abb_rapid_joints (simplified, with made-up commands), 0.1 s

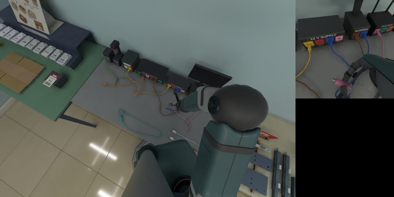R joints -70 46 122 -6 75, 183 444 111, -51 30 -81, 86 9 -51, 0, tips 17 35 106, 20 55 108, 7 45 63. Torso joints 778. Base. Head 77 69. Camera -47 228 903, 8 35 -93, 97 -23 0
MoveAbsJ [-70.0,45.7,122.0,-5.7,75.5], v10, fine, tool0;
g_MoveTo 0.0;
Set_thumb [16.8,34.9,105.9];
Set_index [20.2,55.2,107.8];
Set_middle [6.6,44.8,62.9];
Set_torso [777.7];
Set_base [0.0,0.0,0.0];
Set_head [76.8,68.8];

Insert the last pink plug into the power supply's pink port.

MoveAbsJ [-68.0,47.9,118.5,-0.4,86.7], v300, fine, tool0;
Set_thumb [20.9,47.9,98.9];
Set_index [20.8,43.3,100.4];
Set_middle [6.6,44.3,63.2];
Set_base [-0.2,0.0,0.0];
